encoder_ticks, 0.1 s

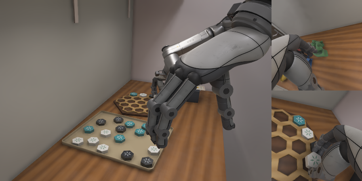R joints -45 90 14 87 -126 55 -89, 293 -796 49, 0 0 -100, 7 -100 0, 36, tips 14 25 134, 26 77 135, 7 77 135, -11 46 62. L joints 88 41 -64 119 61 -98 92, 613 5 351, 0 0 -100, -100 0 0, 104, tips 9 10 133, 25 -112 135, 6 -113 135, -11 -113 131. Torso joints 775. Base. Camera 793 254 514, -31 -88 -36, -95 32 4
1539,3072,2209,3036,613,2674,1041,36,14,25,134,26,77,135,7,77,135,-11,46,62,3044,2512,1319,3399,2745,928,3089,104,9,10,133,25,-112,135,6,-113,135,-11,-113,131,775,0,0,2048

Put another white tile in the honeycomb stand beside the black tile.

1555,3070,2194,3034,610,2679,1046,22,15,34,133,26,72,135,7,74,134,-11,46,62,3044,2512,1319,3398,2745,929,3089,104,9,10,133,25,-112,135,6,-113,135,-11,-113,131,775,0,0,2048
